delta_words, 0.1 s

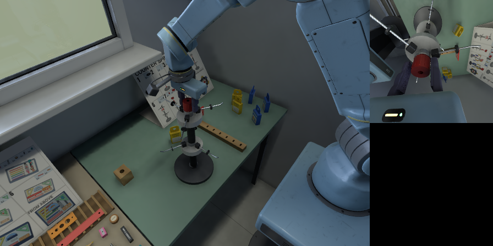R -36 406 524, 0 100 0, -72 0 69, 41. Base. Camera 738, -6 69 72, 100 8 0

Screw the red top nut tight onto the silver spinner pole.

R left 5 near 8 ccw 26 B500500500
